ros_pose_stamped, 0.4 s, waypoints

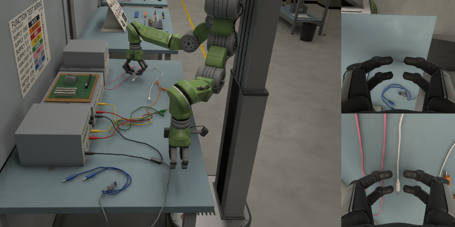R 420 -332 30, -1 -1 -100, -96 27 1, 20, tips 18 -18 130, 18 18 130, -18 18 130, -18 -18 130. L 250 544 87, 0 -1 -100, 0 100 -1, 21, tips 18 18 131, 18 -18 131, -18 -18 131, -18 18 131. Base. Camera 354 1445 781, -7 -87 -49, -100 5 5
right_pose: {position: {x: 0.4198, y: -0.3317, z: 0.0297}, orientation: {x: 0.603, y: -0.797, z: 0.000, w: 0.005}}
right_gripper: {position: 0.0197}
right_thumb: {thumb_x: 0.0184, thumb_y: -0.0180, thumb_z: 0.1304}
right_index: {index_x: 0.0184, index_y: 0.0178, index_z: 0.1304}
right_middle: {middle_x: -0.0184, middle_y: 0.0180, middle_z: 0.1305}
right_ring: {ring_x: -0.0184, ring_y: -0.0178, ring_z: 0.1302}
left_pose: {position: {x: 0.2499, y: 0.5443, z: 0.0868}, orientation: {x: -0.002, y: 1.000, z: -0.004, w: 0.000}}
left_gripper: {position: 0.0207}
left_thumb: {thumb_x: 0.0185, thumb_y: 0.0184, thumb_z: 0.1308}
left_index: {index_x: 0.0184, index_y: -0.0183, index_z: 0.1307}
left_middle: {middle_x: -0.0184, middle_y: -0.0182, middle_z: 0.1305}
left_ring: {ring_x: -0.0184, ring_y: 0.0184, ring_z: 0.1306}
base: {forward: 0.0000, left: 0.0000, turn_left: 0.000}

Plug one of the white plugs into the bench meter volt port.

right_pose: {position: {x: 0.4210, y: -0.3326, z: -0.0068}, orientation: {x: 0.609, y: -0.793, z: 0.000, w: 0.000}}
right_gripper: {position: 0.0195}
right_index: {index_x: 0.0184, index_y: 0.0179, index_z: 0.1304}
right_middle: {middle_x: -0.0184, middle_y: 0.0174, middle_z: 0.1305}
right_ring: {ring_x: -0.0184, ring_y: -0.0179, ring_z: 0.1302}
left_pose: {position: {x: 0.2492, y: 0.5442, z: 0.0870}, orientation: {x: -0.002, y: 1.000, z: -0.004, w: 0.001}}
left_gripper: {position: 0.0208}
left_thumb: {thumb_x: 0.0185, thumb_y: 0.0183, thumb_z: 0.1308}
left_index: {index_x: 0.0184, index_y: -0.0187, index_z: 0.1310}
left_middle: {middle_x: -0.0184, middle_y: -0.0189, middle_z: 0.1311}
left_ring: {ring_x: -0.0184, ring_y: 0.0186, ring_z: 0.1311}
base: {forward: -0.0001, left: 0.0000, turn_left: 0.000}
